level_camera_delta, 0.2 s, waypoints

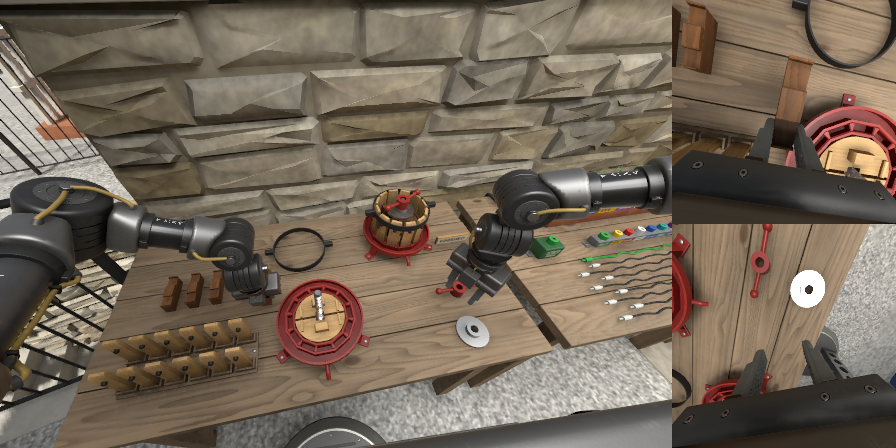R 306 564 308, -1 100 -1, 65 0 -76, 50. L -200 659 348, -4 96 26, 99 0 16, 27. Base. Camera 776, 0 73 69, 100 0 0

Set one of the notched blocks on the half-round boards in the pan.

R500500500 L544470466499499500488 B500500500
